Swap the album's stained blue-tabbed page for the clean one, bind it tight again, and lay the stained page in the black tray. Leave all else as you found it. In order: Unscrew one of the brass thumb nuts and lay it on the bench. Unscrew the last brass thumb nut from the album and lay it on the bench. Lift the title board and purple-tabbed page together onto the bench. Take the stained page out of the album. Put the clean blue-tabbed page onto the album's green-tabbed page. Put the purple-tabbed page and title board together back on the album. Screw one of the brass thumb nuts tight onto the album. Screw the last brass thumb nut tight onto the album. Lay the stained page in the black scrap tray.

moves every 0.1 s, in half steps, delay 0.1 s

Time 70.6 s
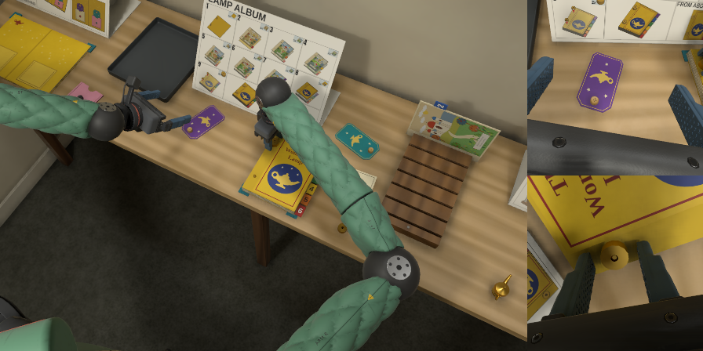C563 R498791428500600499440499420041e559746318 L433754435555558560574500433110e290668380

R504496495
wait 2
R501498498
hold
R501498498502500501460
hold
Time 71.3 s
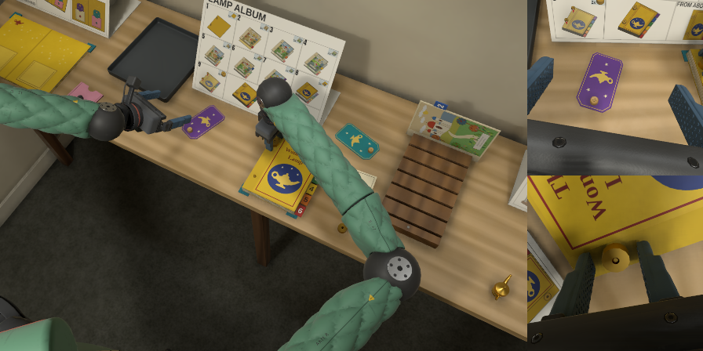C563 R499791428500600500440500420041e559746317 L433754435555558560574500432110e290668380

hold
hold
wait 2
R501496496500492500500
R501496496500454500500
R501496496500410500500
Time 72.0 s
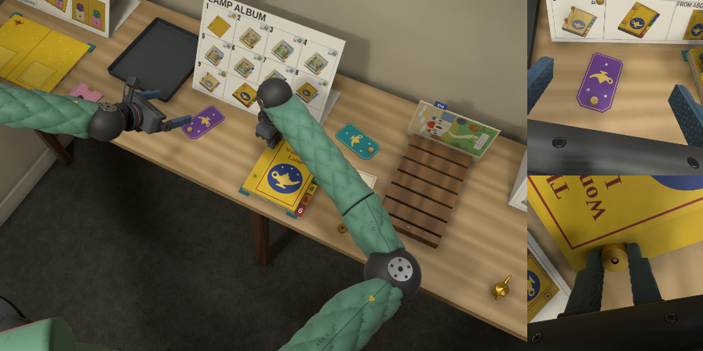C563 R499791428500600500444500417023e559746317 L433754435555558560574500432110e290668380

R501496498500390500500
R501496498500384500500
R501496498500384500500
R501496498500384500500
R501496496500382500500
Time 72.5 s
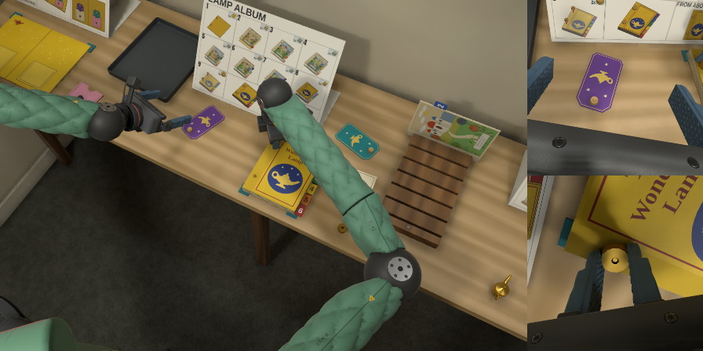C563 R499791428500600500538500408023e559746317 L433754435555558560574500432110e290668380

R501496496500382500500
R501496496500382500500
R501496498500386500500
R501496498500384500500
R501496498500382500500
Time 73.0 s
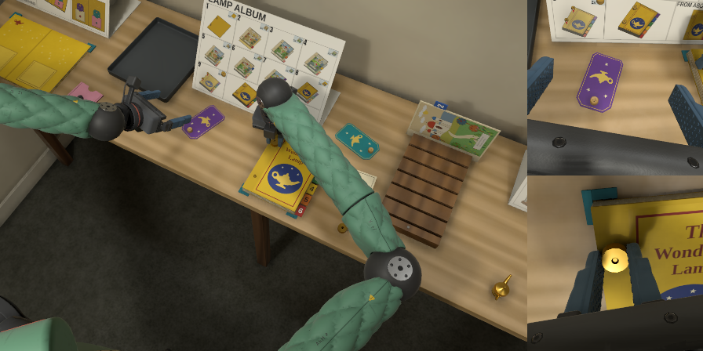C563 R499790428500600500599500487023e559745317 L433754435555558560574500432110e290668380

R501496498500384500500
R501496498500382500500
R501496496499384502500
R501496496499384502500
R501496496499382502500
